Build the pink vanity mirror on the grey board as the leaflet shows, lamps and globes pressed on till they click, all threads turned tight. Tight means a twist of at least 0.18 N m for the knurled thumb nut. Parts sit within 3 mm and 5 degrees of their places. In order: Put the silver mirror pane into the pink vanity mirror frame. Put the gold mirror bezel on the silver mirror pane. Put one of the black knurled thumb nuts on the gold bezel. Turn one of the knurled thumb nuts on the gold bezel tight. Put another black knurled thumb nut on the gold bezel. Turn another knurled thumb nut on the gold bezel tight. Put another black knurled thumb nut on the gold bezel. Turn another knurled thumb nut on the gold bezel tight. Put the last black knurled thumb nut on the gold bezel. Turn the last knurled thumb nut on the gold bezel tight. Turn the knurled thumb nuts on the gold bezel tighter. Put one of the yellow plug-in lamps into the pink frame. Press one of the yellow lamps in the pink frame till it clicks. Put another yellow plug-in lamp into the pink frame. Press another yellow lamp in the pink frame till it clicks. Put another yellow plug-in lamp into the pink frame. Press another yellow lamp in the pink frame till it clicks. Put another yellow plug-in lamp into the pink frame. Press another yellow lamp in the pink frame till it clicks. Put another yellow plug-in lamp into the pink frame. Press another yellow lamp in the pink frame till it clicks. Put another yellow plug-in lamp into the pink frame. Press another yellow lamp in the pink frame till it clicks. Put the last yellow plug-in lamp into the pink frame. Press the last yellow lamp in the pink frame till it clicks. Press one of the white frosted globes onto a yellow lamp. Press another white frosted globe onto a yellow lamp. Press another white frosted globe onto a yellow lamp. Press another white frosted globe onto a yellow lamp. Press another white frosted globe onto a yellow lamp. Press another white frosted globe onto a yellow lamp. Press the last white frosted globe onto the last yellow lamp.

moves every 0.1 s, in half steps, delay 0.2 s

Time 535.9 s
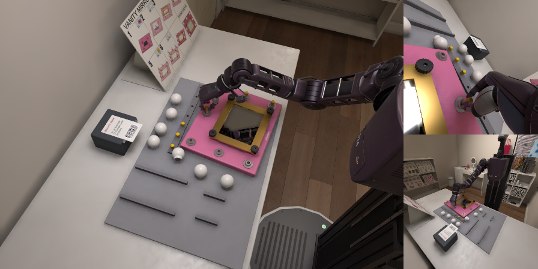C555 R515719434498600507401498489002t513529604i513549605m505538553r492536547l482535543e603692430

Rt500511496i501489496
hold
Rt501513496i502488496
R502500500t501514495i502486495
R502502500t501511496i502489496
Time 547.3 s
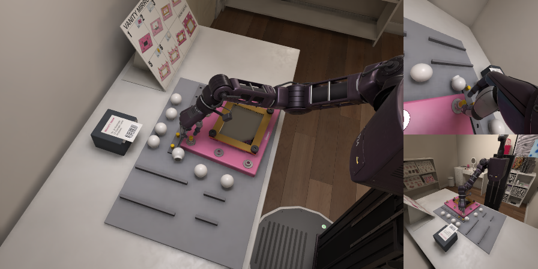C555 R501715403500600500407500464009t512524604i512555606m505536561r492534553l482532549e585688421

hold
Rt500504500i501494500
Rt500504500i500494500
Ri500494500
Rt500504500i501494499
Rt500504500i501495499
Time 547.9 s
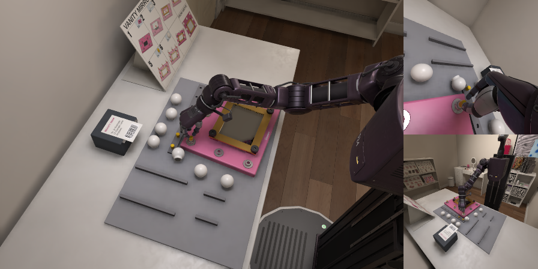C555 R501715403500600500407500464001t512529604i513548606m506536562r492534556l482533550e585688421

Rt500504500
Rt500504500
R500506498t500505500
R500512498t501505498i501494498
R500516498t501512495i502486495m500500498r500500498l500501498
R502520498t503519491i504479490m500500497l501500498
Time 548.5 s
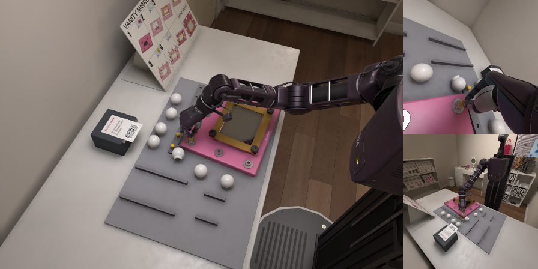C555 R501715403500600500407500464000t512533605i514544606m506536562r492534556l482533550e585689421

R500524498t502517493i503481492r500500497
R500530500t502511496i502488495m500500497l501500498
Rt502507498i502492497m500500497r500500498
R500528500501500496500
Rm500500499r500501499l500501499
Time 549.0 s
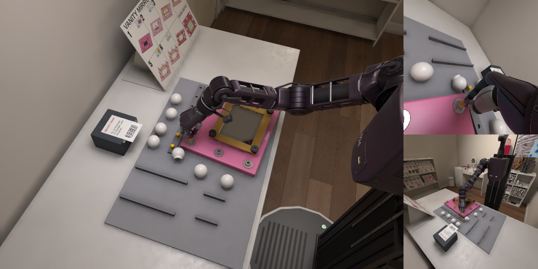C555 R501716403499600500407499464000t512535604i516541605m506537559r492534553l483533548e586689420

Rm500500501
R500526500
R500510500l500500501
R495494503500498498500
R481486513500488498500t502502499i499498499m500500501r500500501
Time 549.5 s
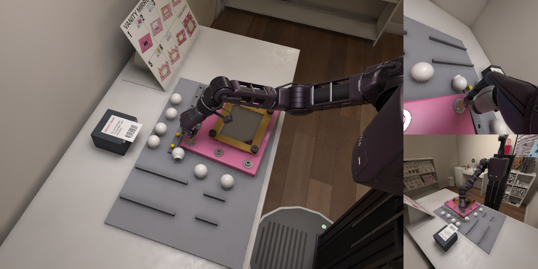C555 R501716403499600501407500463000t511534604i516540605m506537558r492535551l482534546e585689420

R468482520500478500500t502494500i498509501m500500503r500500502l500499502
R459490525500472500500t501488500i497517501m500500504l500499502
R457504525500472500500t501489500i497519501r500500502l500499502
R464510520500476500500i498512499r500500502
R475510514500484502500i499506499l500500501e470466498
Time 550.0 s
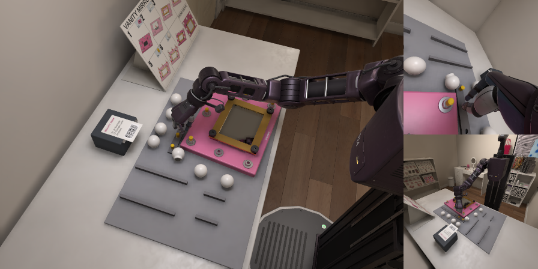C555 R494714408501600501414501449004t513526604i514549606m506536561r492535553l482533549e579682422

R489506506502492502500e485480503
R498502502r500499501
hold
R500500498500500500500
hold
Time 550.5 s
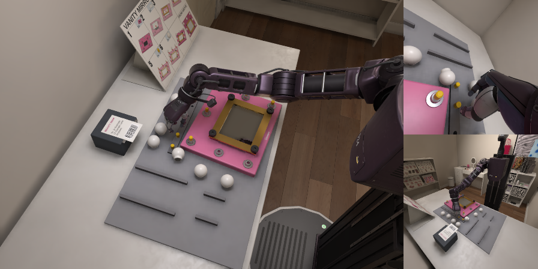C555 R489716410500600501420500440014t513520604i512558605m506537562r492534555l482533550e572675421

hold
R503516496
R505536495
R505544495
R503538496
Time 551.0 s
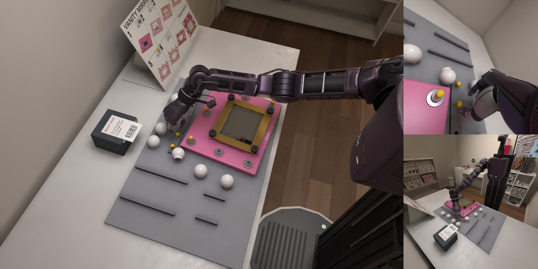C555 R489719410500600501420500440015t513520604i512558605m506537562r492534556l482533550e572675421

R501522496
R500508498
hold
Rt500505500i500495500
hold
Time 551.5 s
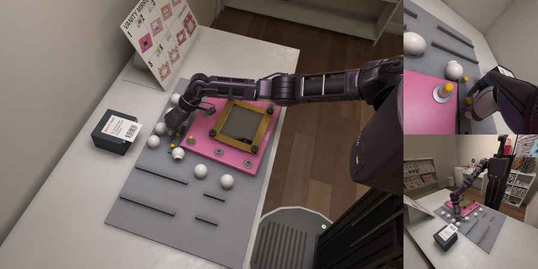C555 R489726410500600500420501440015t513520604i512558605m506537562r492534556l482533550e572677419

Rt500505500i500495500
Rt500504500i501495500
Rt500504500i501495500
Rt500504500i501495500
Rt500505500i500495500
